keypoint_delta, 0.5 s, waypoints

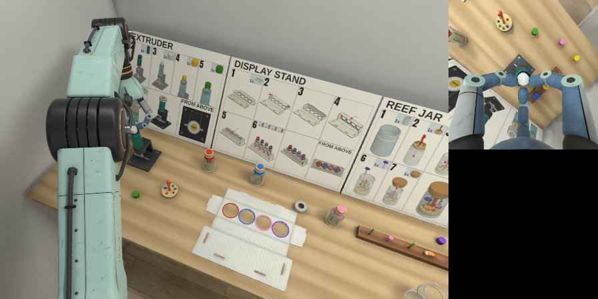R -236 614 547, 7 93 -35, -99 12 11, 16, tips 0 -18 132, 16 10 133, -10 6 129. Base. Camera 755, 3 79 61, 100 -4 0

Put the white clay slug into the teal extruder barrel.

R500500499495500500504499499t500503498i500496499m497502502
